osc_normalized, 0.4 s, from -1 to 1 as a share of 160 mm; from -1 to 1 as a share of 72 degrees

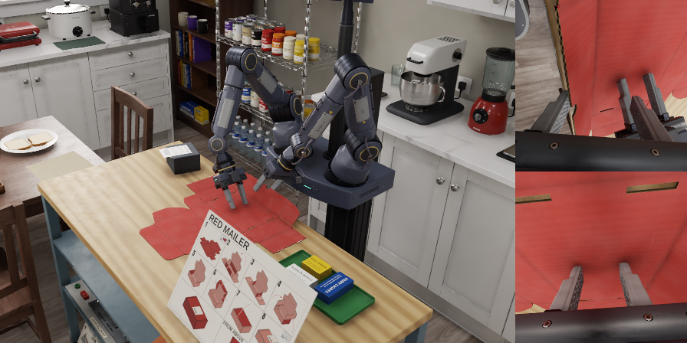R 444 -23 18, 3 56 -83, -100 5 0, 43. L 358 22 69, 32 -44 -84, 92 -5 38, 71. Base. Camera 1497 1282 1075, -58 -66 -48, -76 65 2

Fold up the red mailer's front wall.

[0.000, 0.000, 0.000, 0.000, 0.000, 0.000, 0.21, 0.057, -0.008, -0.151, 0.002, 0.082, 0.000, -0.27, 0.000, 0.000, 0.000]
